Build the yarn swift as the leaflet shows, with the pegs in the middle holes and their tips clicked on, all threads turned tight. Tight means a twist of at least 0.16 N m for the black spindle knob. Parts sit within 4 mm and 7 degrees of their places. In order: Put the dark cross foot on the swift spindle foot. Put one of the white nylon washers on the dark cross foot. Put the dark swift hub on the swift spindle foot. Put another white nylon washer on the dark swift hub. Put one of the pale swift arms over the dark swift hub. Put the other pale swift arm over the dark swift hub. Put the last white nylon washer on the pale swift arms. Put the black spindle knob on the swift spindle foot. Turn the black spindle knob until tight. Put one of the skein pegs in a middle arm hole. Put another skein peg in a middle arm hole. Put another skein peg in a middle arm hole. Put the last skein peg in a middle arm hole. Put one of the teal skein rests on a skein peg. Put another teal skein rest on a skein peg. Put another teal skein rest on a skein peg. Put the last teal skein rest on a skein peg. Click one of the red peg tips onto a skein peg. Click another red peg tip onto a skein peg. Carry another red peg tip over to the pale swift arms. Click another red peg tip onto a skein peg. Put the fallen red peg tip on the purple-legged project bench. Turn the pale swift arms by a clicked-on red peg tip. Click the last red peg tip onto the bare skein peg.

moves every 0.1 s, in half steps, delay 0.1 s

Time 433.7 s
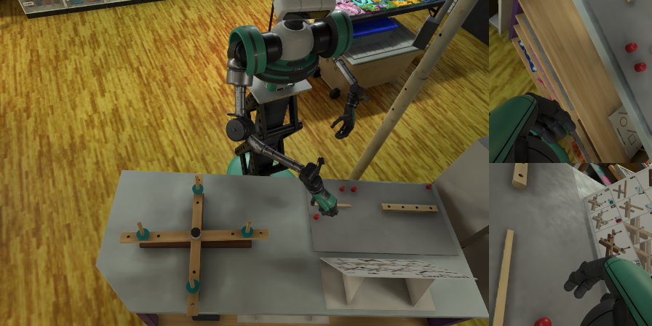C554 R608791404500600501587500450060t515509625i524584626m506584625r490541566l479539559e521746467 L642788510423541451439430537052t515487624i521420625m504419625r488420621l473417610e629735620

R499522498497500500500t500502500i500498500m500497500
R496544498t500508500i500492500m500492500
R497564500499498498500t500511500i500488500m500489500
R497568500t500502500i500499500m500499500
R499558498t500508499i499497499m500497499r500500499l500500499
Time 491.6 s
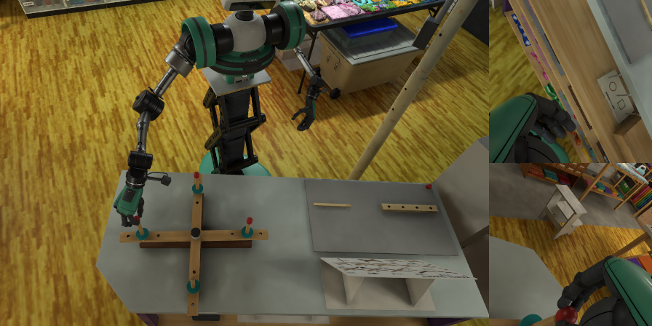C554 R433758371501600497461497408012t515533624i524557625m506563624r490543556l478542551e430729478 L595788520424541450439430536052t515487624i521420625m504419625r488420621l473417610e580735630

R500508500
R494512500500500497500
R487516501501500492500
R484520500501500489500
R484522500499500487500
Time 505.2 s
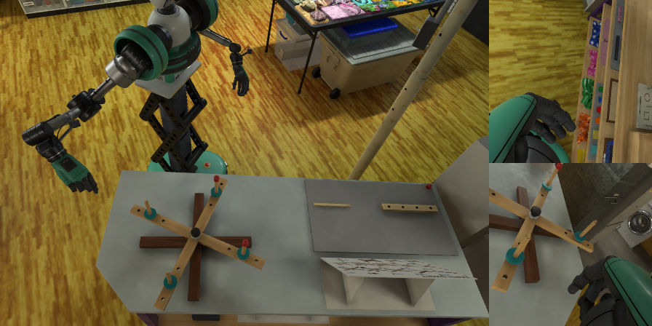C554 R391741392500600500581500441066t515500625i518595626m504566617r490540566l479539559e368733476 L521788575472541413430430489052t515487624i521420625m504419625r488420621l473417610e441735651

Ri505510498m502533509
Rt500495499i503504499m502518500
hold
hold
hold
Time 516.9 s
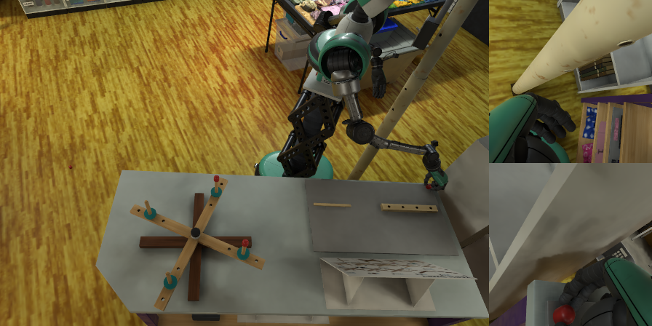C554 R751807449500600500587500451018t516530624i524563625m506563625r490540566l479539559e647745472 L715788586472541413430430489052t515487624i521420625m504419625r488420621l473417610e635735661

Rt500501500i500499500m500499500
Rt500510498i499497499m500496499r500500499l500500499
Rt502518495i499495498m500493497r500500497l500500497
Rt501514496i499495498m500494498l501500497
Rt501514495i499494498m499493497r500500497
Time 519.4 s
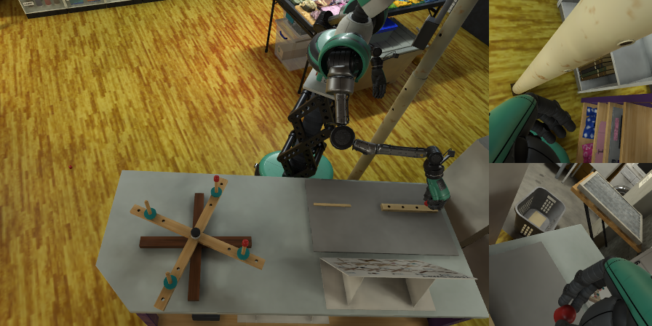C554 R711769402501600500545500411014t515533624i524561625m506562625r490543556l478542551e620735453 L715788586472541413430430489052t515487624i521420625m504419625r488420621l473417610e635735661

R422444411500532500500t501512496i499494498m500493497
R422444411500534500500
R422444411500534500500
R422444411498532501500t501514496i498493498
R423446416498530501500
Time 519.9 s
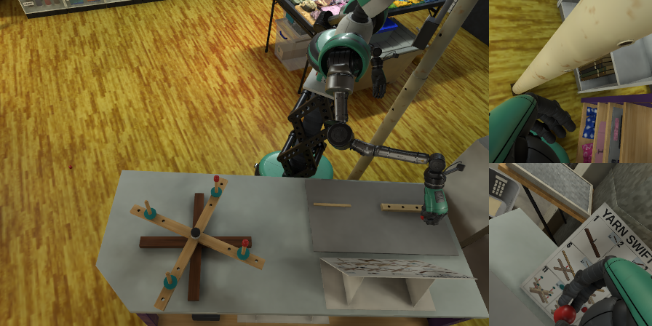C554 R690753377501600500515500401014t515532624i524561625m506562625r490543556l478542551e616726447 L715788586472541413430430489052t515487624i521420625m504419625r488420621l473417610e635735661

R428450422498528501500
R444460440498524501500t501513496i499494498
R464474459498516501500t501514496i499493498
R483488480
R495496494500502500500t501513496i499494498
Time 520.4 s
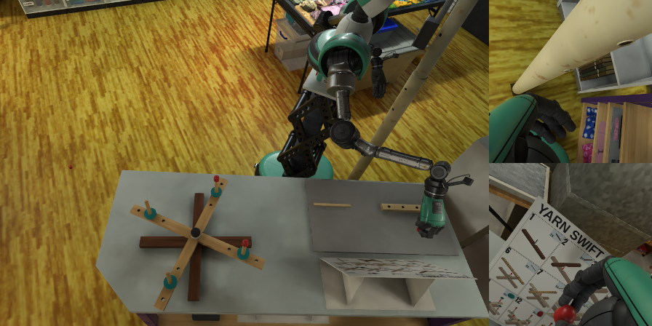C554 R678745363501600500498500400014t515532624i523561625m506562625r490543556l478542551e617720444 L715788586472541413430430489052t515487624i521420625m504419625r488420621l473417610e635735661

hold
hold
hold
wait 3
B499499498
B497496493
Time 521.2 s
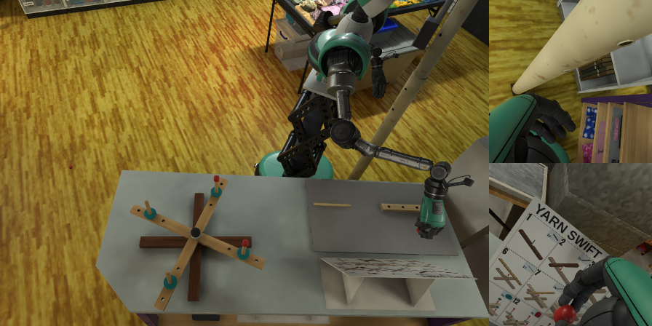C554 R678745363501600500498500400014t515532624i524561625m506562625r490543556l478542551e617720444 L715788586472541413430430489052t515487624i521420625m504419625r488420621l473417610e635735661

R500500500 B494491484
B491486475
B487482467
B484478459
B480474452
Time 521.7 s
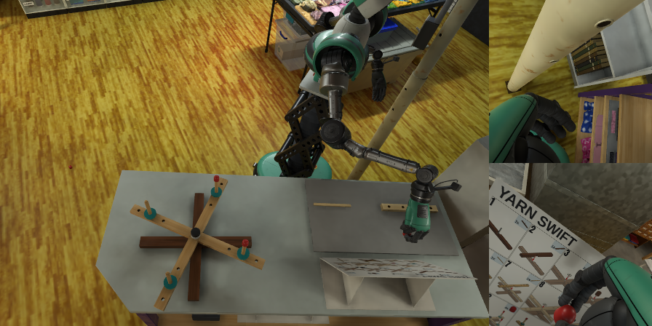C554 R660745358500600500491500400014t515532624i524561625m506562625r490543556l478542551e604720442 L712788578467541415429429494052t515487624i521420625m504419625r488420621l473417610e636735658

B478470445
B476467440
B474465435
B472464432
B471462429
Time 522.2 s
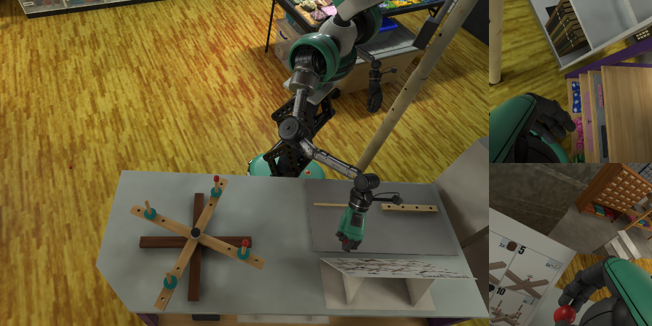C554 R594745349501600500470500405014t515532624i524561625m506562625r490543556l478542551e554720445 L694788552449541425430430509052t515487624i521420625m504419625r488420621l473417610e638735646

B470461427
B469461426
B470462427
B471462429
B472463432
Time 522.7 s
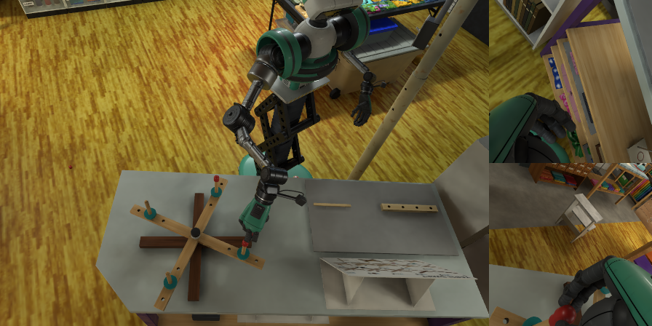C554 R518745358501600500446500416014t515532624i524561625m506562625r490543556l478542551e504720460 L666788528431541440434430527052t515487624i521420625m504419625r488420621l473417610e637735633

B474465435
B476468440
B478471446
B481474452
B484478459
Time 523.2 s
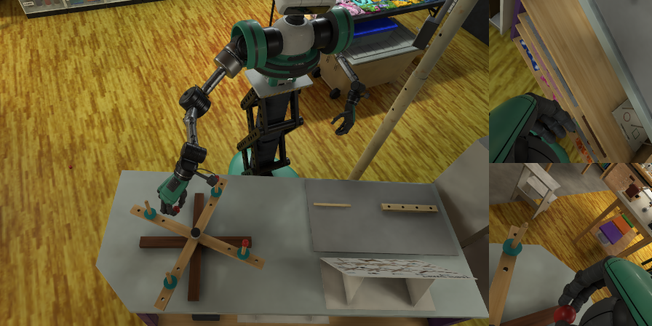C554 R458745380501600500429500429014t515532624i524561625m506562625r490543556l478542551e467720482 L639788515420541456442430541052t515487624i521420625m504419625r488420621l473417610e633735624

B487482467
B490487476
B494491484
hold
hold
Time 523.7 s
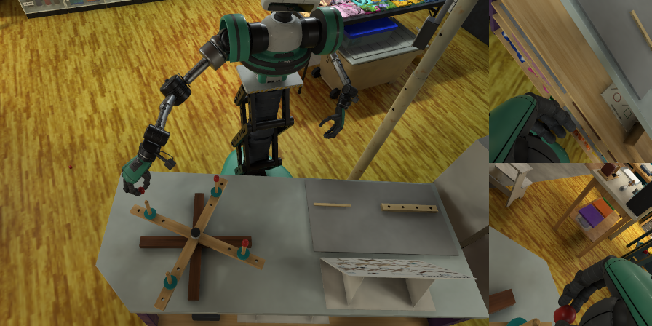C554 R434745393501600499423500436014t515532624i524561625m506562625r490543556l478542551e455720492 L626788511416541464446430546052t515487624i521420625m504419625r488420621l473417610e631735621

hold
R510510494 B500500499
R513520491498498501500
R511524491
R509518492
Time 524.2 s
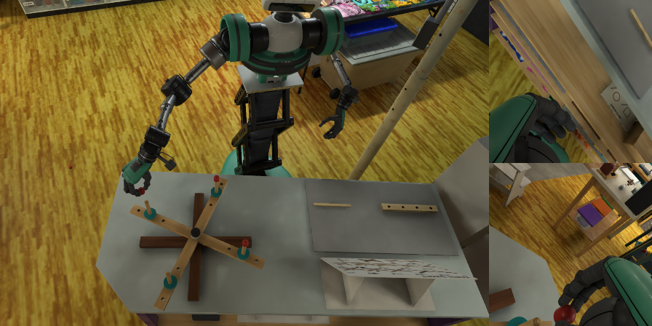C554 R435747392500600499423499436014t515532624i524561625m506562625r490543556l478542551e456721492 L627788510416541464446430546052t515487624i521420625m504419625r488420621l473417610e631735620

hold
hold
hold
R500500500t500512496
R500504500
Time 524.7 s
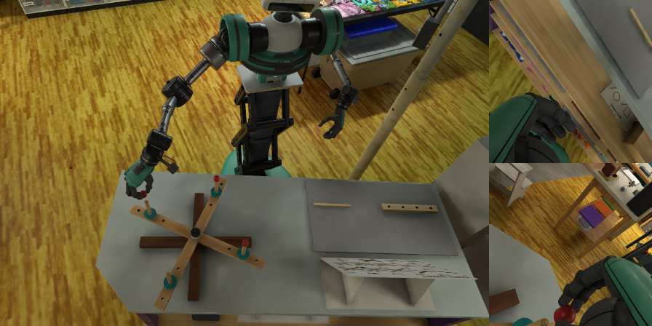C554 R436749392500600499423499436014t515532624i524561625m506562625r490543556l478542551e457722492 L627788510416541464446430546052t515487624i521420625m504419625r488420621l473417610e631735620

R500518500
R500534500
R500540500
R500538500
R500524500
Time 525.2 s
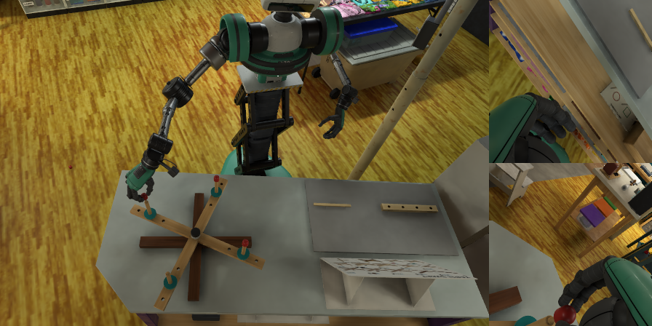C554 R436755392500600499423499436014t515532624i524561625m506562625r490543556l478542551e457724492 L627788510416541464446430546052t515487624i521420625m504419625r488420621l473417610e631735620

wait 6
R500498500
hold
hold
hold
hold
R499500498501498502500
R499502498
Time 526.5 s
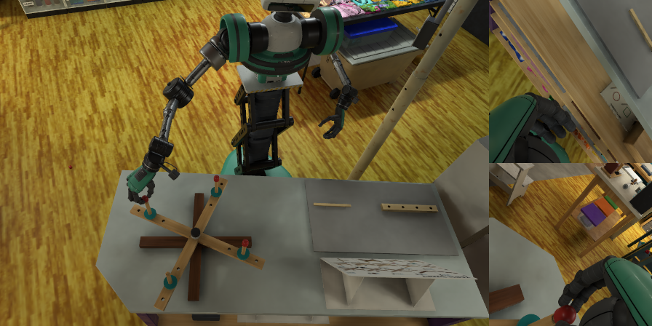C554 R436758391500600499424499435014t515532624i524561625m506562625r490543556l478542551e457724493 L627788510416541464446430546052t515487624i521420625m504419625r488420621l473417610e631735620

R500504500500500500500
R503506500
R500508500
R494512502499500496500
R488516505496500493500
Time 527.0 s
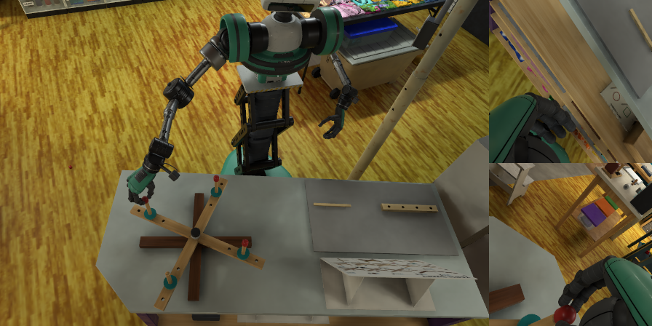C554 R436759391501600499424500435014t515532624i524561625m506562625r490543556l478542551e458725493 L627788510416541464446430546052t515487624i521420625m504419625r488420621l473417610e631735620

R485520508495500488500
R487522506495500488500
R488518505496500493500
R494512502
R498508501499500498500
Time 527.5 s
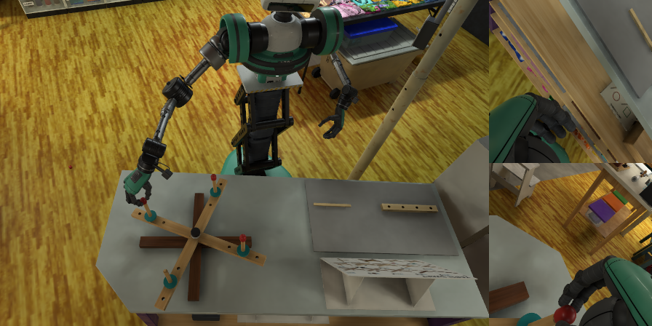C554 R433763393508600495424503435014t515532624i524561625m506562625r490543556l478542551e456726496 L626788510416541464446430546052t515487624i521420625m504419625r488420621l473417610e631735620

Rt501515495i499493497m500493497
Rt501517495i498492497m500492497
Rt502519493i498491496m500491496
Rt502520493i498490497m500490496
R500510500502500499500t502521493
R500514500m500489496
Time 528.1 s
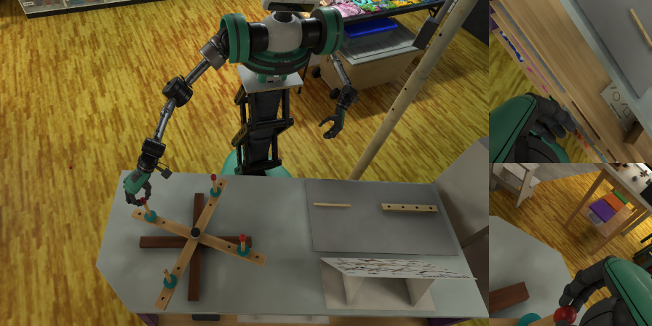C554 R433764393508600495424503435014t515533624i523560624m506562625r490543556l478542551e456726496 L627788510416541464446430546052t515487624i521420625m504419625r488420621l473417610e631735620

R500516500t502521492
R500518500502500499500
R499516498
R500516500500500497500
hold
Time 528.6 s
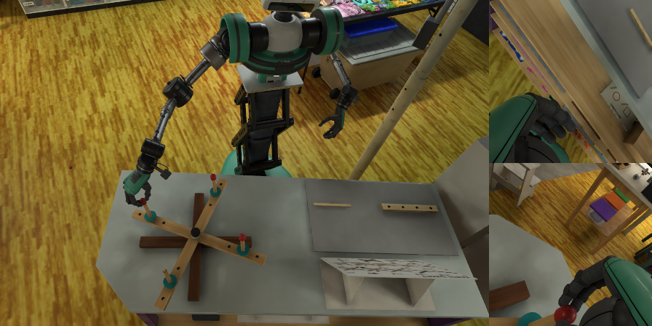C554 R433765393509599495424504435013t515533624i523560625m506562625r490543556l478542551e456727496 L627788511416541464446430546052t515487624i521420625m504419625r488420621l473417610e631735620

hold
hold
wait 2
R503514500494502511500
R505516503486502520500
R507518505483502523500
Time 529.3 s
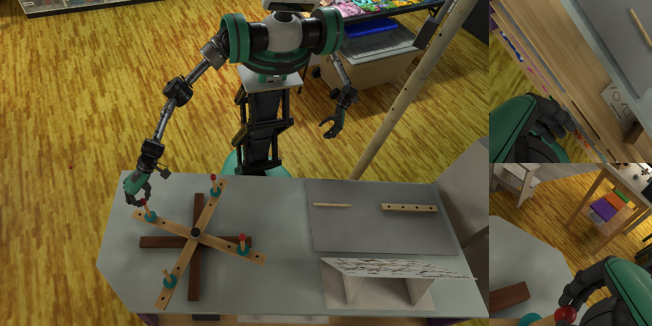C554 R433765393505599491423498436013t515533624i523560625m506562625r490543556l478542551e455728499 L627788511416541464446430546052t515487624i521420625m504419625r488420621l473417610e631735620

R507516505486502518500
R504516502495502507500
R500514497508500493500
R495514494517498480500
R493514492522496473500
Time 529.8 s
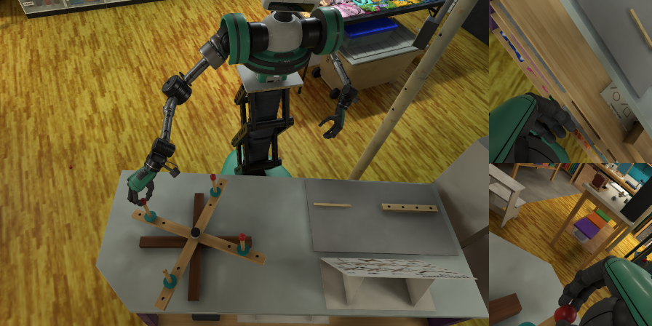C554 R433765393499599485423490437013t515533623i524560625m506562625r490543556l478542551e455729500 L627788511416541464446430546052t515487624i521420625m504419625r488420621l473417610e631735620

R496514495517496480500
hold
hold
hold
R497514497512500489500
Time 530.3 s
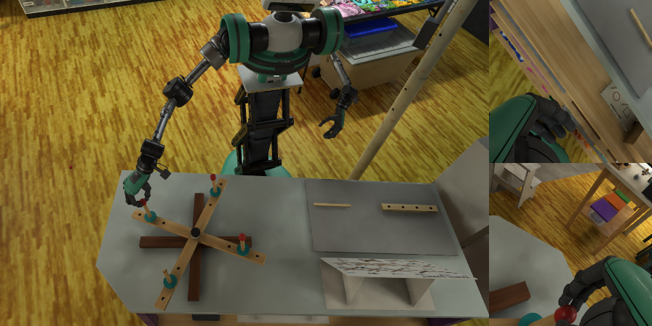C554 R433766393510599494424503435013t515533623i524560625m506562625r490543556l478542551e456727496 L627788511416541464446430546052t515487624i521420625m504419625r488420621l473417610e631735620

R495516494518498479500t503520493i498489496m499488495
R496514493521496476500
R498514494517496480500
R502512499508498493500
R503512503495502507500
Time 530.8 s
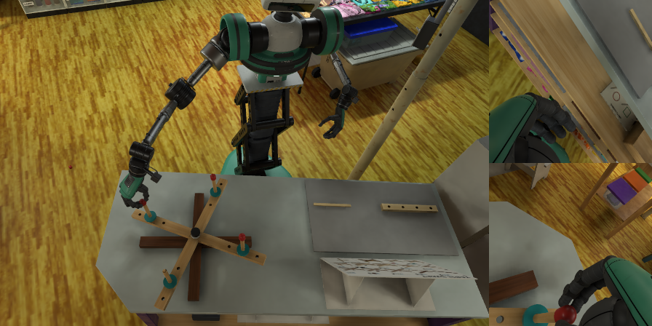C554 R432766392523597506427521435013t516532624i523560625m506561624r490543556l478542551e460722488 L627788510416541464446430546052t515487624i521420625m504419625r488420621l473417610e631735620

R505512506486504520500
R508510506481504524500
R508512503486502518500
R504512502
hold
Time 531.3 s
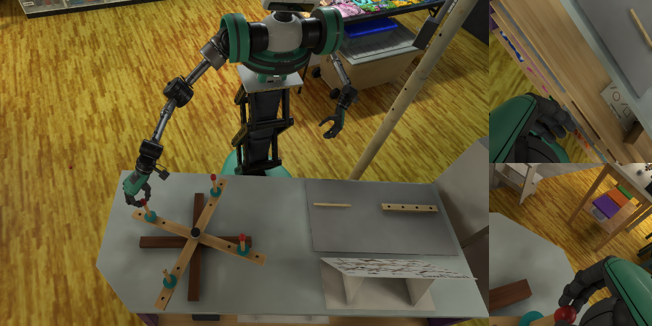C554 R433766393510599494424504435013t516532624i523560625m506561624r490543556l478542551e456727496 L627788511416541464446430546052t515487624i521420625m504419625r488420621l473417610e631735620

hold
hold
hold
R504502499503500503500t501521492m500490496
R507494496504500505500
R510486494505500509500
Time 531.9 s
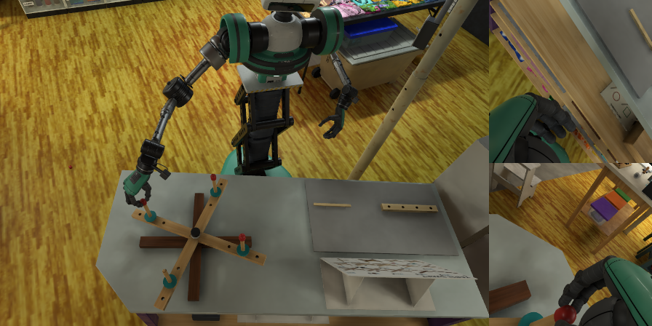C554 R433766393509599495424503435013t516532624i523560625m506561624r490543556l478542551e456727496 L627788511416541464446430546052t515487624i521420625m504419625r488420621l473417610e631735620

R515478492505500512500
R517476493506498513500t500518494i498491497m500491496
R515482492506498510500t500514496i499493498m500493497
R506490489
R494496481501498502500
